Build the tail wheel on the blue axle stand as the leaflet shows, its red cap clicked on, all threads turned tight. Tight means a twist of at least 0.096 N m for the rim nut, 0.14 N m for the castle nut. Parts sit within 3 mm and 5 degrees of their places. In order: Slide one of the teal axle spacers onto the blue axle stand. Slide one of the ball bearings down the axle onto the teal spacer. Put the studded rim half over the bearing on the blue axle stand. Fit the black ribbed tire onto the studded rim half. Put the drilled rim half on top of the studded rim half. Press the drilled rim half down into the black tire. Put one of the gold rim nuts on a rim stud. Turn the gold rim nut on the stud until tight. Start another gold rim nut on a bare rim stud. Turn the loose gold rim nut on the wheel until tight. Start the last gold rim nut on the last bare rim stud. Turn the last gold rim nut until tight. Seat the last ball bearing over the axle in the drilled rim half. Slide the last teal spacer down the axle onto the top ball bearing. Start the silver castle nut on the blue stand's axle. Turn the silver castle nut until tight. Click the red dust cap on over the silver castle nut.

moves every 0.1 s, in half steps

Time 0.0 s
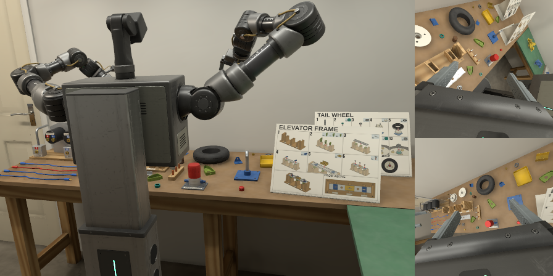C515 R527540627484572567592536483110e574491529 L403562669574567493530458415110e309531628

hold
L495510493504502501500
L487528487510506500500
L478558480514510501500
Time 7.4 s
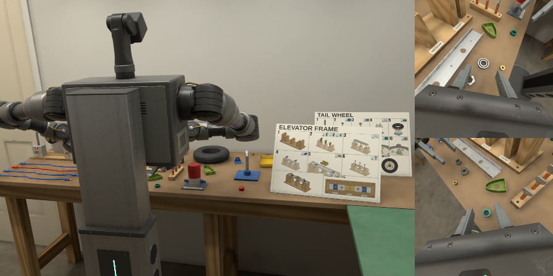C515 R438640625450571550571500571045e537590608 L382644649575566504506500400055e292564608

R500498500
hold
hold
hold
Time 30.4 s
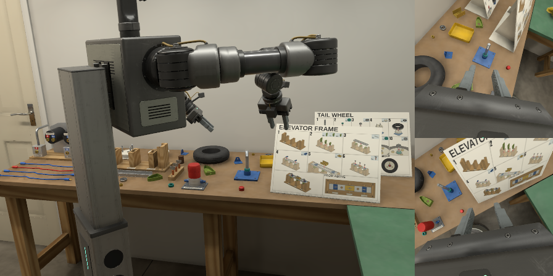C515 R566583578526587543585500447045e575513495 L502600650571571497496500400038e401532685

L450494496500490500500
L418508494500484500500
L397524492500480497500
L383534489500478497500
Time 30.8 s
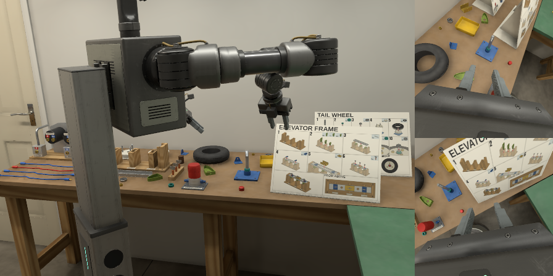C515 R566583578526587543585500447045e575513495 L488602649571570505507500400038e388532683

L382538491500480497507
L383542489500480497500
R501500498 L384544492501480498500
L384546492501480498500
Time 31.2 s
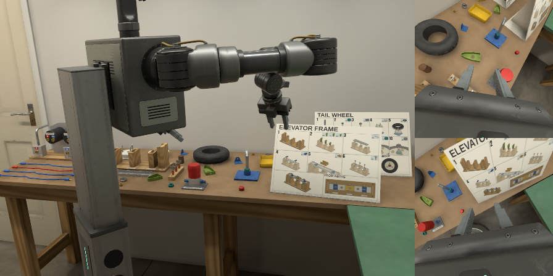C515 R566583578526587543585500447045e575513495 L463610647570570515521499402045e370533676

L384546492502480497500
L381548493502480497500
L383548494502480497500e484534482
L385550494502480497500
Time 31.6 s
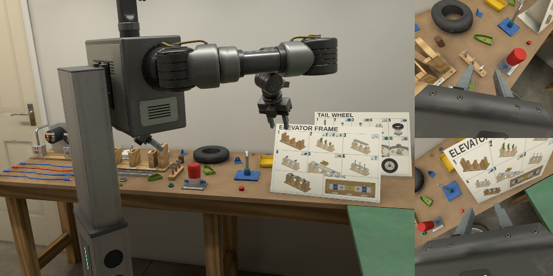C515 R566583578526587543585500447045e575513495 L439620646569569525534500406045e364538672

L387550492501480498500e480542474
L387550492501480498500e464540464
L387550492501480498500e456538455
L383552489501480498500e451538446
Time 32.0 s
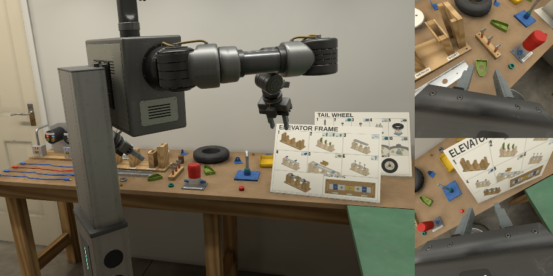C515 R566583578526587542585500447045e575513495 L416630644565567534546500411045e357545665

L383552489501480498500e447534441
L386550489501478498500e447530438
L398546491501478498500e448526436
L417536493500482500500e458518444
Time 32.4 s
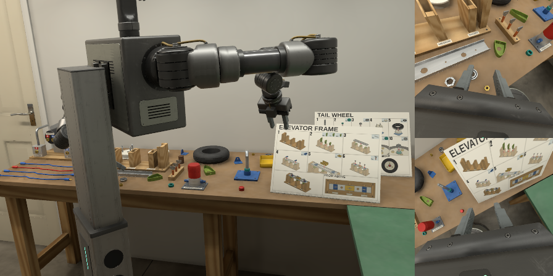C515 R566583578526587543585500447045e575513495 L393640643561566544559500419045e347551653

L441526494502488501500e469510458
L467514497
L488506499500496500500
hold
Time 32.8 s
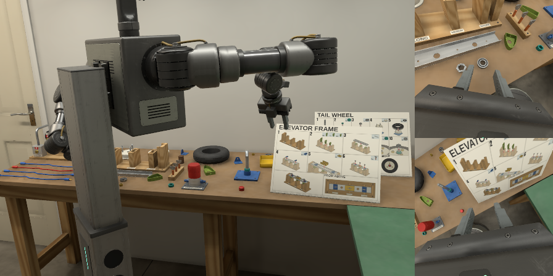C515 R566583578526587543585500447045e575513495 L384643642559565548563500422045e343553647

hold
hold
hold
L517516514e500502500
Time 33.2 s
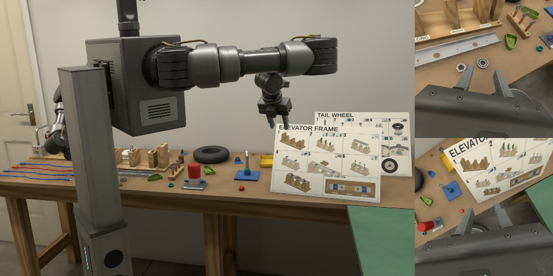C515 R566583578526587543585500447045e575513495 L385644642558566548564500423045e343553647

L535534527e500504497
L543544536e502510497
L538542533e508516499
L529538525
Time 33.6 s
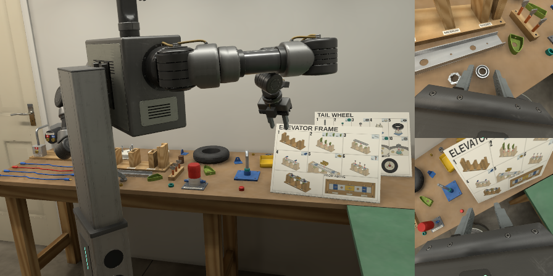C515 R566583578526587542585500447045e575513495 L393652649558565548564500423045e343555646

L518530516
L509518507
L503506502500500500460
L500500500500500500460
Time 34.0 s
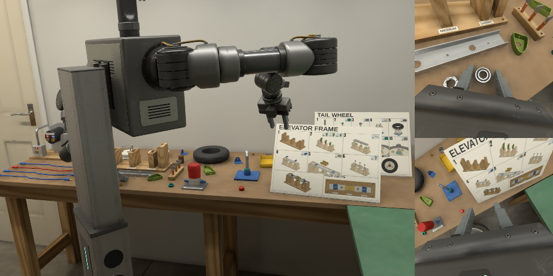C515 R566583578526587543585500447045e575513495 L395656651558565548564500423045e345558646

L500498500500502500460
L500500500499502502460
L501500498499500502490
L501500498500500500490
